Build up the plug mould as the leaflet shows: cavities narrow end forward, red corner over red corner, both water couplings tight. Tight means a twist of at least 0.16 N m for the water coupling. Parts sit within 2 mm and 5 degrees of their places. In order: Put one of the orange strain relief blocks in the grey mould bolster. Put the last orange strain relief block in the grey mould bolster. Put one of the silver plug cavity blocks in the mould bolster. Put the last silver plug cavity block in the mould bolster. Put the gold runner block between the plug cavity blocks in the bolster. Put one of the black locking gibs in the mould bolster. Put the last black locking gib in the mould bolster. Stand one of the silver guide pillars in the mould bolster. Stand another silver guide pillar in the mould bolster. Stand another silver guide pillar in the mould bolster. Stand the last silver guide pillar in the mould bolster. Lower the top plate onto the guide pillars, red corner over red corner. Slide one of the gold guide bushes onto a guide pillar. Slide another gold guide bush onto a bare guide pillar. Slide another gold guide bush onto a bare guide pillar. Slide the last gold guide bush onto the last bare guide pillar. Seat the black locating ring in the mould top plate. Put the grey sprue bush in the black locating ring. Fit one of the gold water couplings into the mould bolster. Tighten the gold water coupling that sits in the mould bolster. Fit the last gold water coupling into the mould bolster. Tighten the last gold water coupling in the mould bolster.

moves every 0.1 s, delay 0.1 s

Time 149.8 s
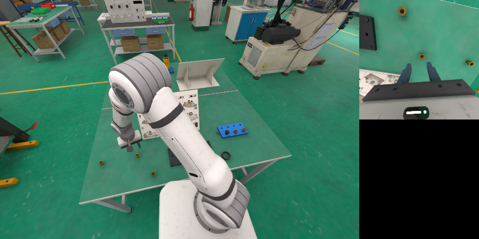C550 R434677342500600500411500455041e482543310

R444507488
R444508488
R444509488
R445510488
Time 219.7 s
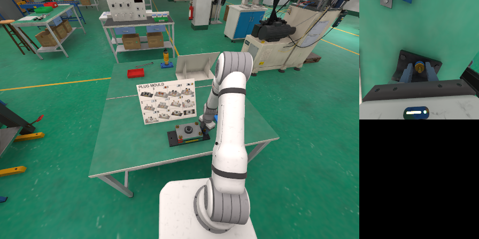C550 R547699389500600500565500424034e543556349

R500500500500455500500
R500499500500477500500
hold
hold
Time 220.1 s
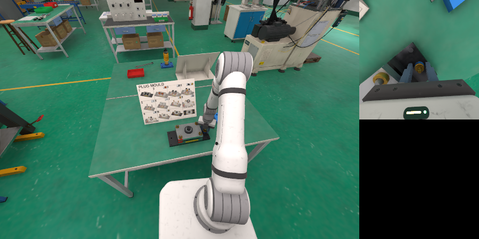C550 R546699389500600500594500466034e543556349

R500500500500500500466
hold
hold
hold
hold
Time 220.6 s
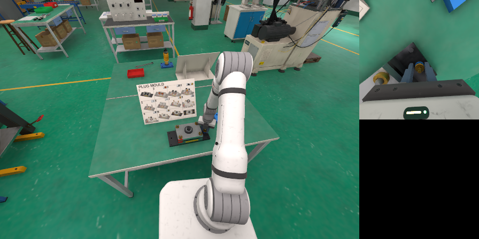C550 R547699389500600500594500467025e543556349

R499500500
R499500500500504501500
R499500500500523501500
R499500500500545500500
